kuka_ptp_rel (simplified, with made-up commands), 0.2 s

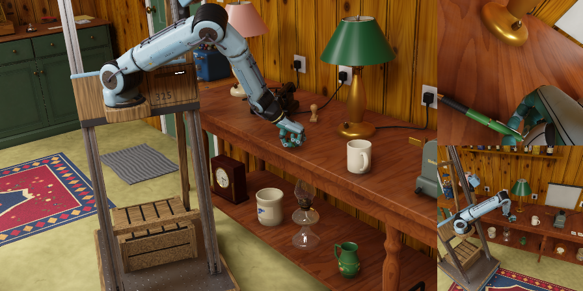R joints -43 60 36 113 35 -29 -60, 392 523 768, 0 0 -100, 24 97 0, 0, tips 17 35 106, 19 56 108, 6 44 65, -10 42 58, -22 41 52. Torso joints 636. Camera 2133 -205 1576, -90 23 -38, 28 96 -8

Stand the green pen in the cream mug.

PTP_REL {A1 -3.21, A2 -6.39, A3 -3.59, A4 -0.05, A5 4.94, A6 2.77, A7 -3.36}
GRIP(0.0)
